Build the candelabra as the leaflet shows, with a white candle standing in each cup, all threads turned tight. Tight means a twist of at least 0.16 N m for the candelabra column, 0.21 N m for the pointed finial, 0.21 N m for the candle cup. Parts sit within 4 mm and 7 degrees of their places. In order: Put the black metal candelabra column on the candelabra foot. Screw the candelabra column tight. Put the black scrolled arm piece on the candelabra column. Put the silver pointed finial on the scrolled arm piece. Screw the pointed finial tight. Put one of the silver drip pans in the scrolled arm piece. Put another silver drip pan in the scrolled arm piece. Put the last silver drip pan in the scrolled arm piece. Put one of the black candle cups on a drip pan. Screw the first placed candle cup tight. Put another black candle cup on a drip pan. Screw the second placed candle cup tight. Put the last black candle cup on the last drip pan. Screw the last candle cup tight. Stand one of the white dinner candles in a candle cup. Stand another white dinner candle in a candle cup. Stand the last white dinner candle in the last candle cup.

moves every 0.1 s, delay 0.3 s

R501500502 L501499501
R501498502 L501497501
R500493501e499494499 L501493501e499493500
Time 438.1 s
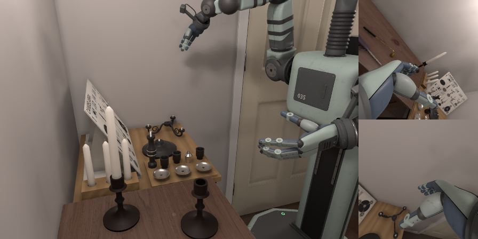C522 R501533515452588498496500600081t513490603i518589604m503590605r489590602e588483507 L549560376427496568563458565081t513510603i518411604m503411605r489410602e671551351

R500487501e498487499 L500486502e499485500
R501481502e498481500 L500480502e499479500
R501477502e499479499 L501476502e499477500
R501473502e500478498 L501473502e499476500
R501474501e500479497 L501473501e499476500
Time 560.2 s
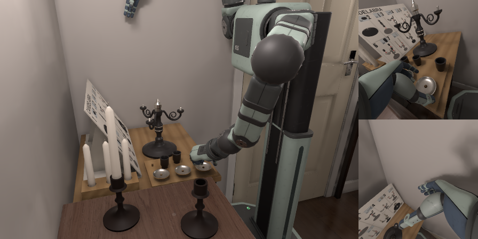C522 R449498516476589461463529589081t513490603i518589604m503590605r489590602e540441532 L518619439517585550594501467047t513501604i513420605m505464562r492467555e543523369

L501505502
L501504502
L501504502t500499500i500502500
L501505501t500495500i500505500
L501505501i500506500
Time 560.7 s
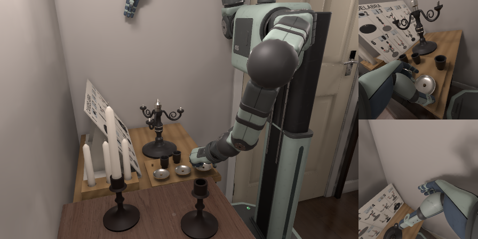C522 R449498516476589461463529589081t513490603i518589604m503590605r489590602e540441532 L517622439517585550595500467047t513501604i513420605m505464562r492467555e542525370

L501503502t500495500i500506500
Lt500495500i500506500
Li500506500
Lt500496500i500505500
Lt500498500i500503500
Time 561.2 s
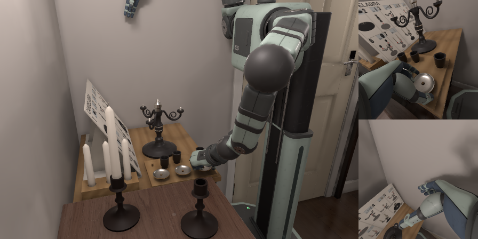C522 R449498516476589461463529589081t513490603i518589604m503590605r489590602e540441532 L518625440517585550595500467038t513496604i513427605m505464562r492467555e541527371

Lt500494500i500507500m500500499r500499499
Lt501489500i501511499m500500497r500500497
Lt501488500i501511499
Lt501487499i501512499m500500497r500500498
L500492501t500487499m500500497r500500498
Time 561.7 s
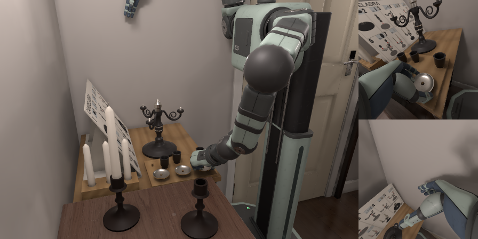C522 R449498516476589461463529589081t513490603i518589604m503590605r489590602e540441532 L518625440517585550595500467034t513494604i512431605m505463562r492466555e541527371

L500483501r500500498
L496472505m500500497r500500498e507480493
L490462510500499500500
L484454515500498500500i501513499m500500498r500500498
L482451517500498500500m500500498
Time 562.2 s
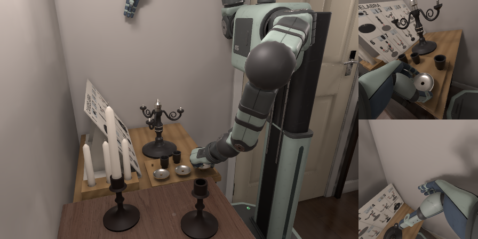C522 R449498516476589461463529589081t513490603i518589604m503590605r489590602e540441532 L517620440517585550595500467033t513493605i513431605m505463557r492466551e543522369

L480450519500498500500
L478450520500498500500m500499498r500499499
L476453521500498500500
L474454523500498500500
L471457526500497500500r500499499
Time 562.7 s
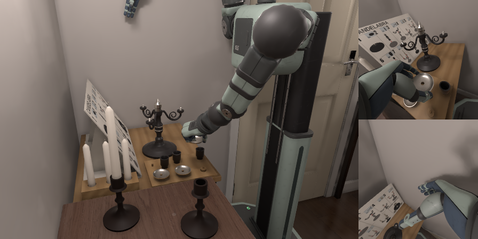C522 R449498516476589461463529589081t513490603i518589604m503590605r489590602e540441532 L508596448515585550596501471033t513493605i512431605m505463554r492466549e542504370

L469461528500497500500
L465467530500497500500
L462472533500497500500
L460481534500497500500e472486537
L459489536500497500500e471495538
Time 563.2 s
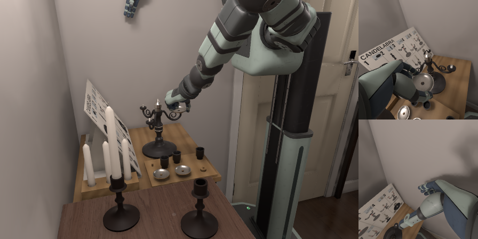C522 R449498516476589461463529589081t513490603i518589604m503590605r489590602e540441532 L493574460513585551597501475033t513493605i512431605m505462553r492465547e532486383

L458499536500497500500e470504539
L459507536500497500500
L461515533
L464519531500498501500
L472519525500498501500
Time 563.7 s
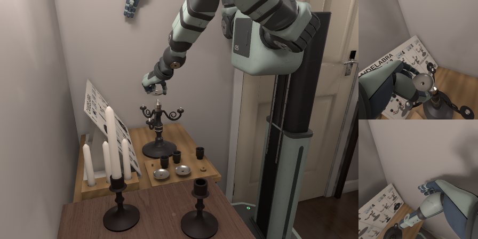C522 R449498517476589461463529589081t513490603i518589604m503590605r489590602e540441532 L472569479511585551598500479033t513493605i512431605m505462553r492465547e517483403

L480515517500498501500
L490509509
L497503503
hold
hold
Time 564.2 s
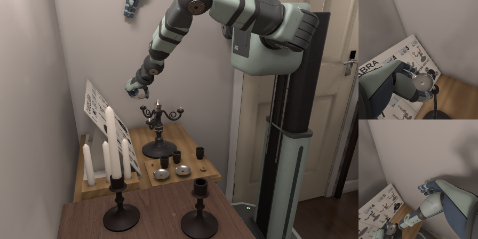C522 R449498517476589461463529589081t513490603i518589604m503590605r489590602e540441532 L456577493509585552598500482033t513493605i512431605m505462553r492465547e508493417

hold
hold
hold
hold
L502499498
hold
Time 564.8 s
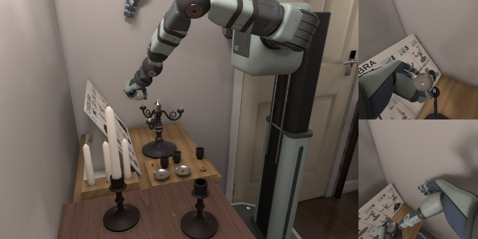C522 R449498517476589461463529589081t513490603i518589604m503590605r489590602e540441532 L456578493508585552598501483033t513493605i512431605m505462553r492465547e508493417

hold
hold
L507504507
L512509513
L512514513
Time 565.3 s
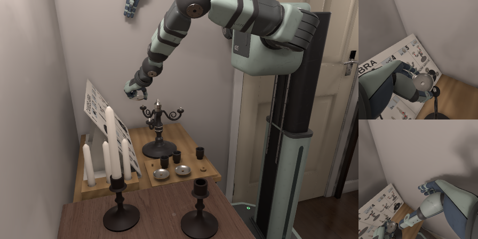C522 R449498517476589461463529589081t513490603i518589604m503590605r489590602e540441532 L456578493508585552598501483033t513493605i512431605m505462553r492465547e508493417

L508514508
L504509503
hold
L501500499
hold
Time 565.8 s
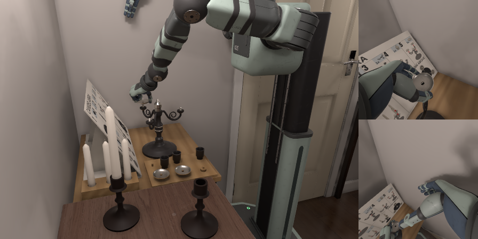C522 R449498517476589461463529589081t513490603i518589604m503590605r489590602e540441532 L460584497509585552598501483033t513493605i512431605m505462553r492465547e507497420

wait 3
L501500501
L501502501
L501504501
L501504500
L501504500
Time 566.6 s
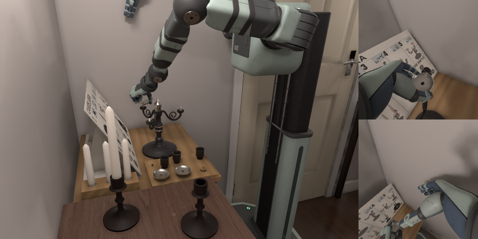C522 R449498517476589461463529589081t513490603i518589604m503590605r489590602e540441532 L460584498509585552598501483033t513493605i512431605m505462553r492465547e506497421

L502504500
L502505500
hold
L501501500
hold
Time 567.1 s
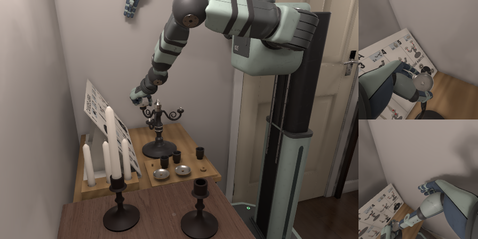C522 R449498517476589461463529589081t513490603i518589604m503590605r489590602e540441532 L460587498508585552598501483033t513493605i512431605m505462553r492465547e506499421

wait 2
Lt500494500i500506500
Lt500501500i500501500
Li500499500
hold
Lt500501500i500499500
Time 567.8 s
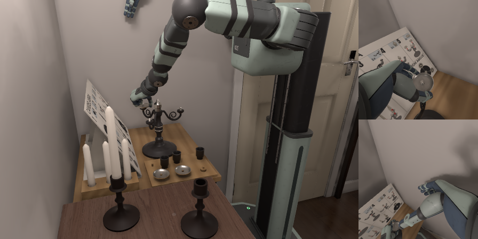C522 R449498517476589461463529589081t513490603i518589604m503590605r489590602e540441532 L460588498508585552598501483034t513493605i512431606m505462553r492465547e506500421

Li500499500
Lt500505500i500495500
Lt500506500i500492500m500501504r500501504
Lt500504500m500500505
Lm500500505r500501505
L502494498500499500500t500501500m500500505r500501505
L504485494500498500500m500500504
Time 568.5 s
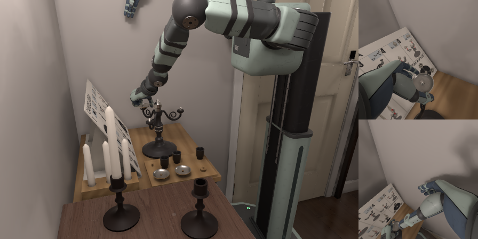C522 R449498517476589461463529589081t513490603i518589604m503590605r489590602e540441532 L460588498508585552598501483044t512500605i512423606m505463555r492465549e506500421

L509476487500495500500m500500503
L516470478500490500500
L523468470501487500500
L526470464501485500500e520472471
L528476461500485500500m500500501e522475470
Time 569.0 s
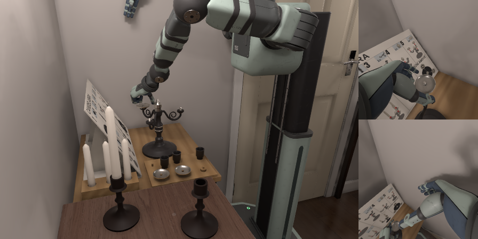C522 R449498517476589461463529589081t513490603i518589604m503590605r489590602e540441532 L462581494506585552599501488046t512501605i512421606m505463561r492467555e509491416

L530483459500485500500
L531494458500485500500
L531504457500485500500
L531515459500485500500
L529524462500484500500
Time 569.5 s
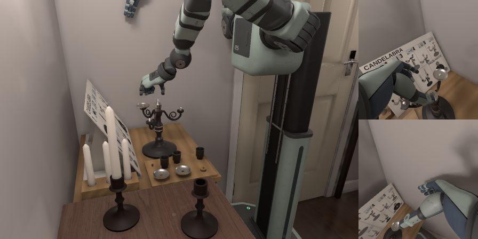C522 R449498517476589461463529589081t513490603i518589604m503590605r489590602e540441532 L475568474491584553599501515046t512501605i512421606m505463562r492467555e520479402

L526531466500485500500
L524536469500485500500
L520537474500486500500
L516532481500489500500e499537485
L513529486500491500500e490522504
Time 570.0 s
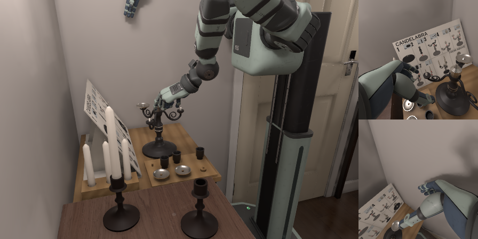C522 R449498517476589461463529589081t513490603i518589604m503590605r489590602e540441532 L489579453477584549591501542046t512501605i512421606m505463563r492467555e521489393

L512529487500490500500e472506539
L512534484500488500500e466514554
L513541484500486500500e478537534
Re498501499 L514545482500485500500e493552505
L514544483501486501500e504552491
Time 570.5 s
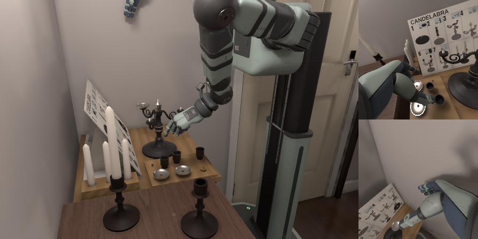C522 R449497516476589461463528589081t513490603i518589604m503590605r489590602e540441532 L495595443469584544582500558046t512501605i512421606m505463563r492467555e515499397

L511535486501489501500e508541487
L507520491500493500500e508525488
L504510497e505513493
L502503500500499500500e504505497
hold
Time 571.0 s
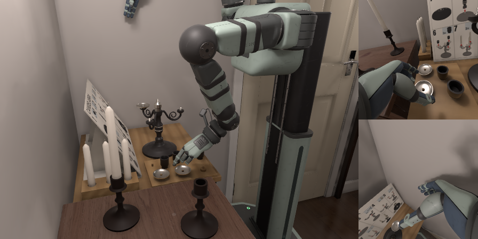C522 R449498516476589461463529589081t513490603i518589604m503590605r489590602e540441532 L501616435458583536566500575046t512501605i512421606m505463563r492467555e510520404

hold
hold
hold
L501501500
L500503500
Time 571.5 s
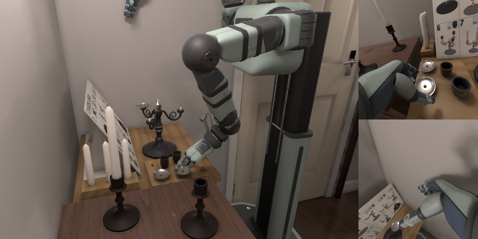C522 R449498517476589461463529589081t513490603i518589604m503590605r489590602e540441532 L501618434458584535563500577046t512501605i512421606m505463563r492467555e512524402

L500504500499500500500
L499505500
L500505500
L500505501
L500505501
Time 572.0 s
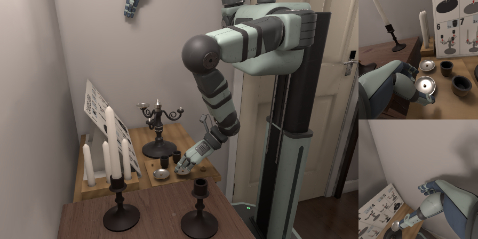C522 R449498517476589461463529589081t513490603i518589604m503590605r489590602e540441532 L501620434458584535564500577046t512501605i512421606m505463563r492467555e512525402

L500505501
L500505501t500497500i500503500
L500505501t500495500i500504500
L501503500
L501501500t500496500i500504500
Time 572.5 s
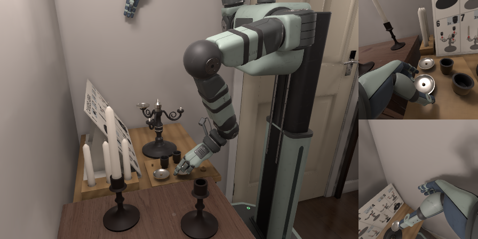C522 R449498517476589461463529589081t513490603i518589604m503590605r489590602e540441532 L501623434458584534563500577046t512501605i512421606m505463563r492467555e512528402

Lt500496500i500504500
Lt500496500i500504500
Lt500497500i500504500
Lt500501500i500504500
Lt501498500i501503500m500500499
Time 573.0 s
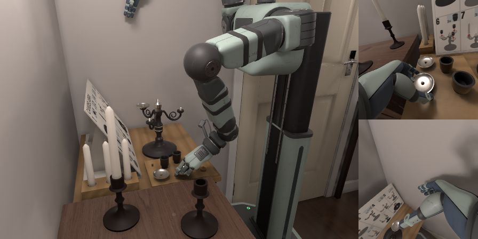C522 R449498517476589461463529589081t513490603i518589604m503590605r489590602e540441532 L500624434458584534564500577037t512495605i512428605m505463563r492467555e513529402

Lt501492500i501506500m500500498r500499498
Lt501487499i501510499m500500497r500500497
L501494501
L501486501500501500500t500488499i501512499m500500497r500500498
L497476502500503500500i501513499r500500498
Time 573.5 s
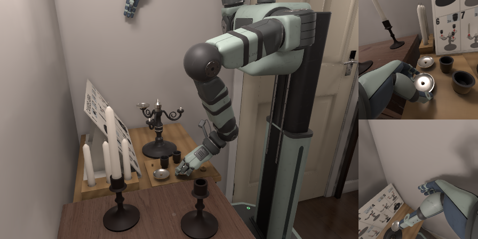C522 R449498517476589461463529589081t513490603i518589604m503590605r489590602e540441532 L501624434458584534563500577034t513493605i513430606m505463561r492466554e513529402

L493467505500505501500m500500497r500500498
L488460507500507501500r500500498
L485456509500509500500
L486461508500508500500t501488499m500500498r500500498
L489472507500506500500
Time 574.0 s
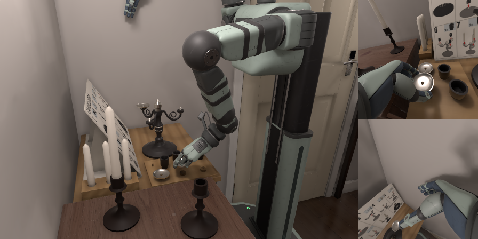C522 R449498517476589461463529589081t513490603i518589604m503590605r489590602e540441532 L498613436459584536567501574033t512492604i513430605m505463557r492466550e512516401

L492480506501504500500
L492482504501503500500m500500498r500499499e538521462
L492482506500504500500e537529469
L491482505499504500500e530532479
L488481505499504501500e514522493
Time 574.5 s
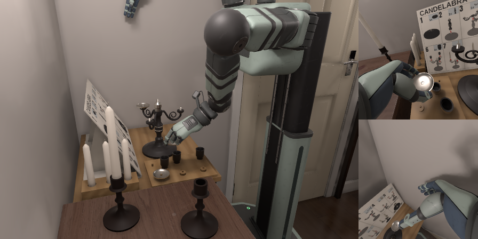C522 R449498516476589461463529589081t513490603i518589604m503590605r489590602e540441532 L492597440464584541575500566033t512492604i513430605m505463555r492466548e528514379

L486479506500504501500m500499499r499499499e498505503
L485479507500504500500e488495507
L482479510499505500500
L475479514499507500500
L471482516500507500500
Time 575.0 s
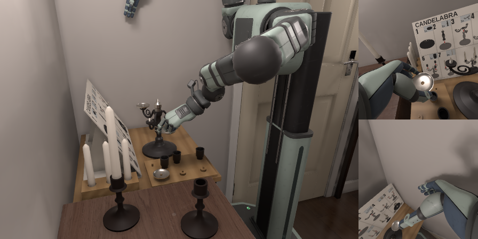C522 R449498516476589461463529589081t513490603i518589604m503590605r489590602e540441532 L486588443466583544580501560033t512492604i513430605m505462553r491465547e534522375

L475490515500506500500
L483497511500504501500
L492500505
hold
hold
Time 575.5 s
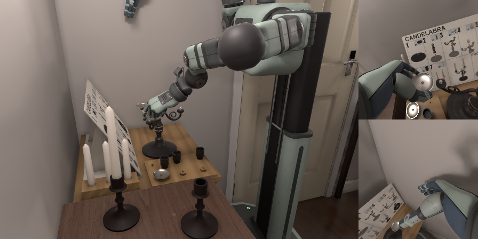C522 R449498517476589461463529589081t513490603i518589604m503590605r489590602e540441532 L474580450471584547586501551033t512492604i513430605m505462552r491464547e528517379

hold
hold
hold
hold
hold
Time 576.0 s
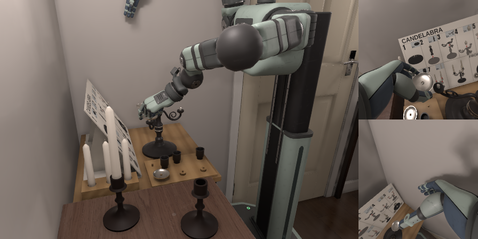C522 R449498517476589461463529589081t513490603i518589604m503590605r489590602e540441532 L472581450471583547586501551033t512492604i513430605m505462552r491464547e528518379

L501499502
Lt502488499r500499500
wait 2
L501500508500500501500
L500500515501500502500
L499500520502500503500
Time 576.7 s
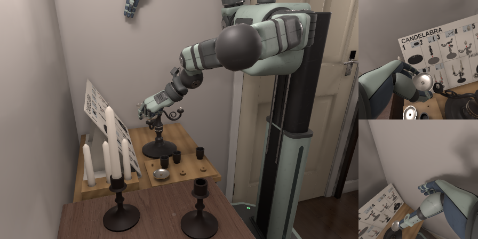C522 R449498517476589461463529589081t513490603i518589604m503590605r489590602e540441532 L472581450471583547586501551033t513492604i513430605m505462552r491463547e528518379

L498500521502500503500
L499504516
L500507509501500501500e498510503
L501506503
hold
